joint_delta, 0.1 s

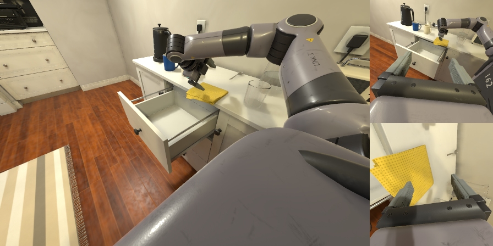R joints 124 51 -124 95 -114 111 28, 471 -480 886, 3 -79 -61, 4 -61 79, 94. L joints 67 54 -30 137 -89 53 16, 353 82 1024, 40 -89 -22, -91 -41 -3, 94. Torso joints 162. Camera 122 -55 1094, 57 -49 -66, -65 -76 0

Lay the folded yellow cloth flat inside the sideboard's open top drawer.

R489458513535535517556500 L498501500501499498499500 T501
